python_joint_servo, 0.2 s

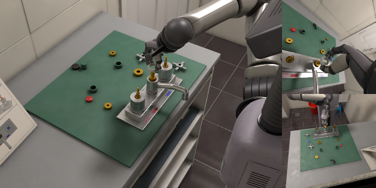R joints 151 60 57 131 -91 -98 101, 398 -196 154, 0 0 -100, 75 -66 0, 30, tips 12 17 104, 20 58 105, 6 59 105, -9 36 47. Torso joints 612. Camera 148 544 815, 26 -66 -71, -93 -37 1
arm.servo_j([2.634, 1.051, 0.996, 2.295, -1.590, -1.707, 1.770])
arm.gripper.move(0.030)
arm.move_thumb(0.012, 0.017, 0.104)
arm.move_index(0.020, 0.058, 0.105)
arm.move_middle(0.006, 0.059, 0.105)
arm.move_ring(-0.009, 0.036, 0.047)
torso.move(0.612)

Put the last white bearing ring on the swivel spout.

arm.servo_j([2.631, 1.046, 0.995, 2.291, -1.590, -1.704, 1.772])
arm.gripper.move(0.015)
arm.move_thumb(0.014, 0.027, 0.102)
arm.move_index(0.020, 0.053, 0.104)
arm.move_middle(0.006, 0.054, 0.103)
arm.move_ring(-0.009, 0.037, 0.047)
